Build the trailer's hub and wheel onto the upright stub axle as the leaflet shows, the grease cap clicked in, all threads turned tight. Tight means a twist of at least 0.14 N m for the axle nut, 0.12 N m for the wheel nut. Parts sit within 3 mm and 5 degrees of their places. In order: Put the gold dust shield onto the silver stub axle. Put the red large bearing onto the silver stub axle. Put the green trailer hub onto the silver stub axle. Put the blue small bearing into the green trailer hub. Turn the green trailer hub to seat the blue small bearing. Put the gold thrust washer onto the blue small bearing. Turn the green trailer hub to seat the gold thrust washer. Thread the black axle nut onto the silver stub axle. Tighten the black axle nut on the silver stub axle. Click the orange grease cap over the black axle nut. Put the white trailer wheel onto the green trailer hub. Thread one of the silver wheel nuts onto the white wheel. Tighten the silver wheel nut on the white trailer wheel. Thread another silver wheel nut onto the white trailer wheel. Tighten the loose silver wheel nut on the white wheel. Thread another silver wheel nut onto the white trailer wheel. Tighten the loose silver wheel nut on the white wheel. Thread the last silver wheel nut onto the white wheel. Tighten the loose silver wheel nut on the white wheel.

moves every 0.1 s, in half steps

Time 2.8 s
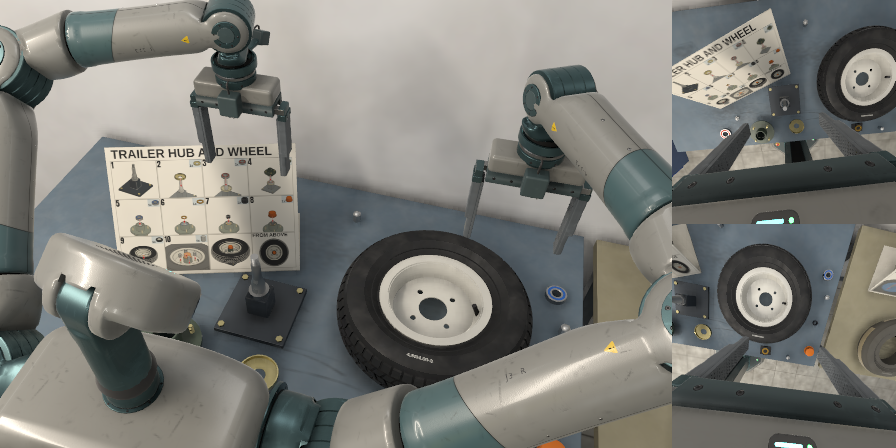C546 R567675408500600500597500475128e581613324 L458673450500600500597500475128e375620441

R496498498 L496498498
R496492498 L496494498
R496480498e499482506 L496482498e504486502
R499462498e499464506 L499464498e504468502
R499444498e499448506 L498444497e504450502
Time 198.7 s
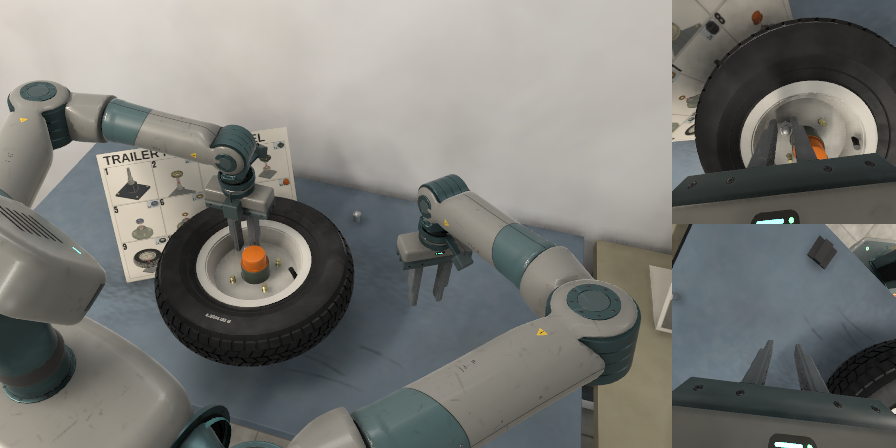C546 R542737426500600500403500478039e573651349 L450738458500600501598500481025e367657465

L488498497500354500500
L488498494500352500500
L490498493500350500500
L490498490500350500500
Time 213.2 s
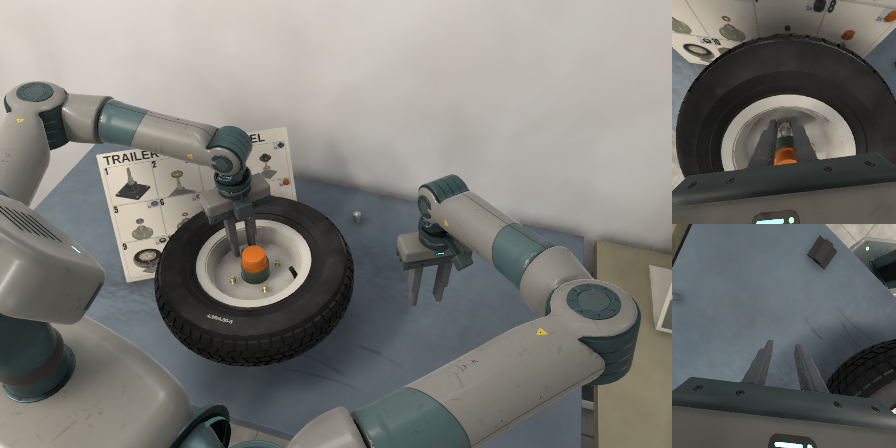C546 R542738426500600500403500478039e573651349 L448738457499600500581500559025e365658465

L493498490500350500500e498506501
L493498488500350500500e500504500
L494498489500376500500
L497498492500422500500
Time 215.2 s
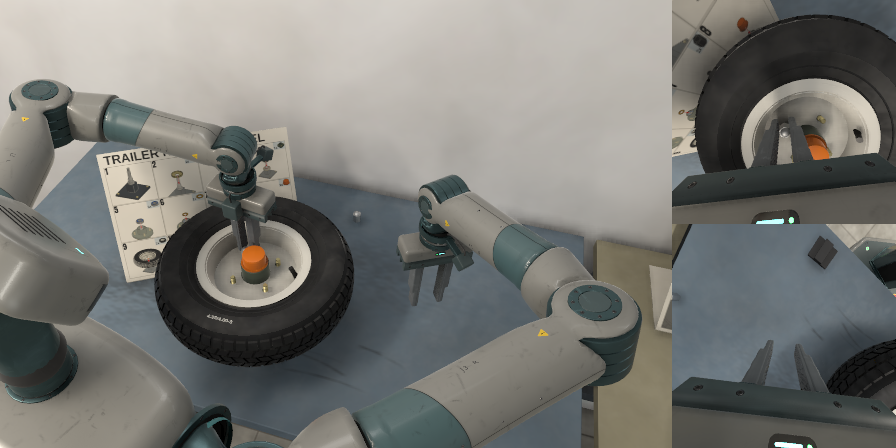C546 R542738426500600500403500478039e573651348 L451738458500600501591500459019e367657465

L495498494498538501510
L494498495498514501507
hold
hold
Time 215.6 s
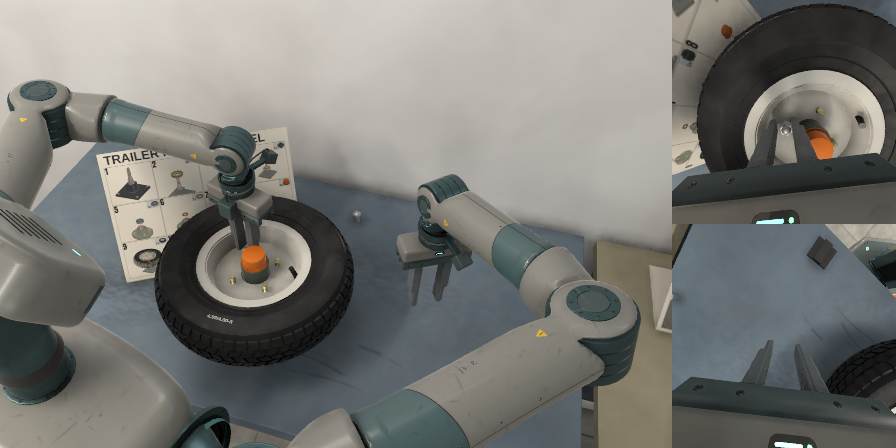C546 R541737425500600500403500478039e573651348 L451738457500600500583500444026e367657465

L497500500500478500500
L493500498500442500500
L492498496500406500500
L491498494500386500500
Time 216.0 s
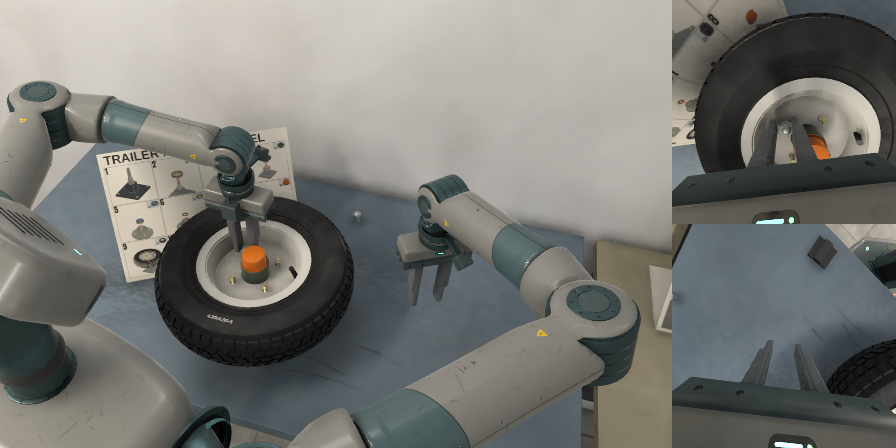C546 R542738426500600500403500478039e573651348 L450738457500600500594500466026e366658465

L492498493500378500500e500502500
L492498493500378500500e500500500
L495498494500398500500
L496498495500434500500
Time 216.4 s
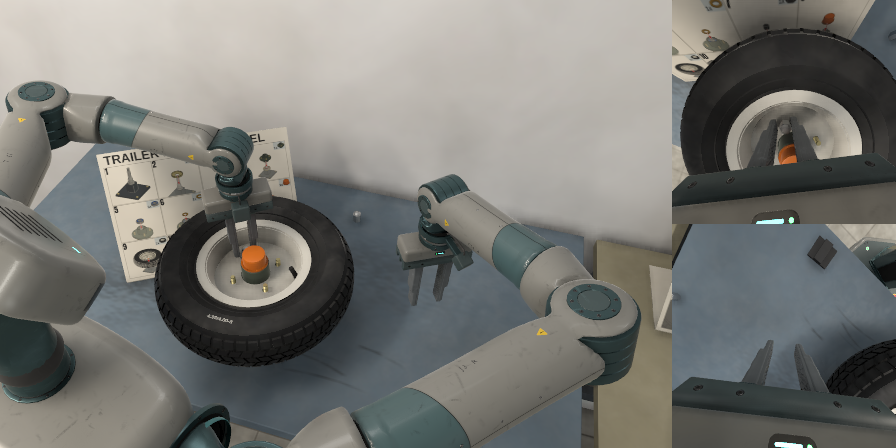C546 R542738426500600500403500478039e573651349 L449738456500600500593500537026e366658465

L498498497500470500475
L499498498
hold
hold
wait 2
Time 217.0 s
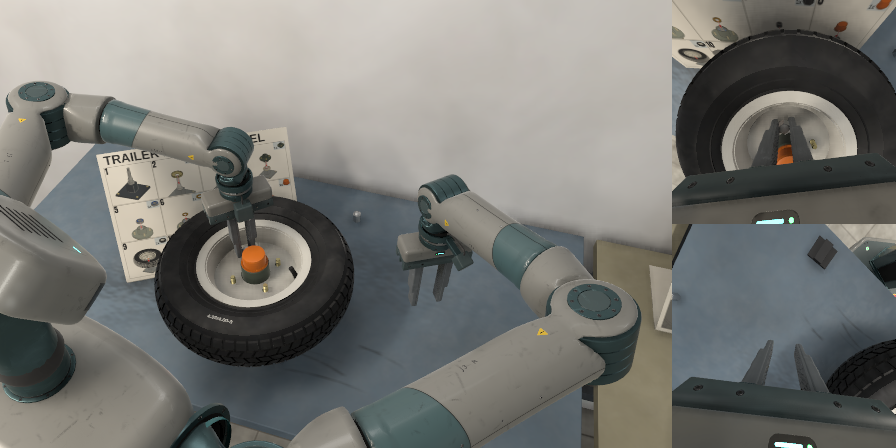C546 R542738426500600500403500478039e573651349 L450738456500600500590500544018e366658465

L499498498501534502500
L499498498500568500500
L500498497500596500500
L500498497500600500500
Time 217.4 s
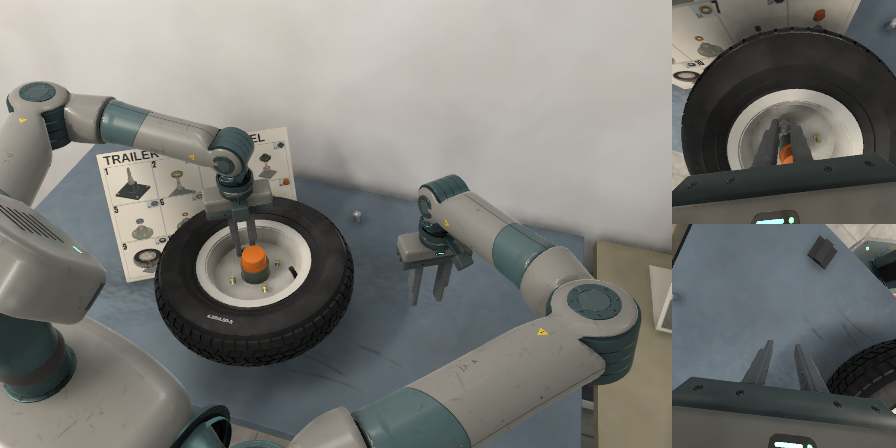C546 R542738426500600500403500478039e573651349 L450738456500600500598500518018e366658465

L498498497501574502500
L498498497500542500500
hold
hold
